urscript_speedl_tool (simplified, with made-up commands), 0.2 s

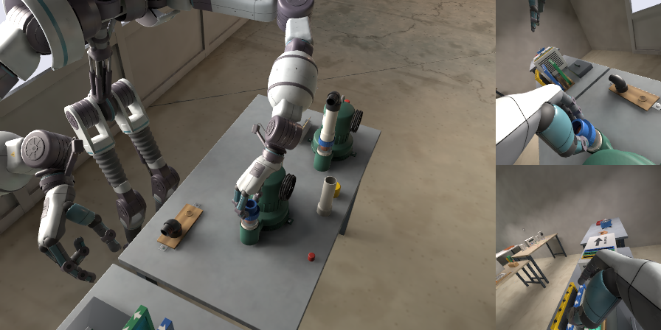R -288 706 447, 70 64 -31, -41 1 -91, 35, tips 21 20 153, 22 96 155, 9 55 93. L 20 952 804, 0 100 0, 64 0 77, 37, tips 22 -31 154, 34 -85 155, 9 -93 154. Base. Camera 1125, 1 70 72, 100 -1 0

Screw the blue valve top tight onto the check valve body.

right: speedl(in_tool([0.000, 0.000, 0.000, 0.00, 0.00, 0.00]), a=5)
right: rq_move(180)
right: set_thumb([0.000, 0.000, 0.000])
right: set_index([0.000, 0.000, 0.000])
right: set_middle([0.000, 0.000, 0.000])
left: speedl(in_tool([-0.002, 0.001, 0.001, 0.00, 0.00, 1.36]), a=5)
left: rq_move(214)
left: set_thumb([0.006, -0.059, -0.017])
left: set_index([-0.003, 0.016, -0.007])
left: set_middle([-0.003, 0.039, -0.010])
set_base([0.000, 0.000, 0.00])
